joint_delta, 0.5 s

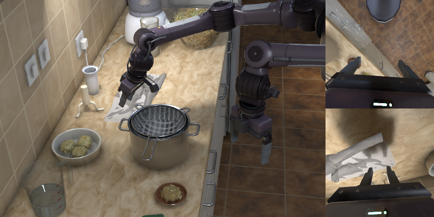R joints 64 62 -65 49 -65 -28 134, 550 -645 970, 17 -37 -91, 91 41 0, 40. L joints 115 3 -112 76 -76 29 161, 523 -12 1130, 0 0 -100, 0 100 0, 110. Torso joints 834. Camera 1318 781 2029, -45 -69 -56, -82 57 -4

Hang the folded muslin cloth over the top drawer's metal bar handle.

R458470499441540558440500 L500501500500500500500500
